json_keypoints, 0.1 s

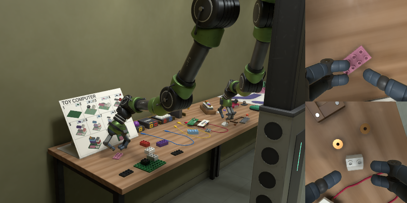R 465 -619 43, -7 3 -100, -91 40 7, 42, tips 0 -30 130, 12 29 131, -12 29 131. L 597 196 37, 0 0 -100, 30 95 0, 19, tips 0 19 129, 12 -17 130, -12 -17 130. Base. Camera -494 1161 672, 64 -72 -26, -74 -67 2
{"right": {"points": [472.6, -622.8, 162.4, 492.8, -631.6, 40.5, 436.4, -606.8, 45.0], "thumb": [0.0, -30.2, 129.5], "index": [11.5, 28.7, 130.8], "middle": [-11.5, 28.7, 130.8]}, "left": {"points": [596.9, 196.5, 157.3, 602.6, 214.6, 37.3, 590.8, 177.6, 37.4], "thumb": [0.0, 18.6, 129.2], "index": [11.5, -17.3, 130.2], "middle": [-11.5, -17.3, 130.1]}, "base": [0.0, 0.0, 0.000]}

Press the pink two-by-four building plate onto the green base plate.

{"right": {"points": [472.9, -622.8, 162.1, 493.0, -631.5, 40.2, 436.7, -606.7, 44.7], "thumb": [0.0, -29.8, 129.8], "index": [11.5, 29.0, 130.9], "middle": [-11.5, 29.0, 130.9]}, "left": {"points": [597.0, 196.1, 137.7, 602.6, 214.1, 17.6, 590.9, 177.4, 17.8], "thumb": [0.0, 18.4, 128.8], "index": [11.5, -17.2, 130.2]}, "base": [0.1, 0.0, 0.000]}
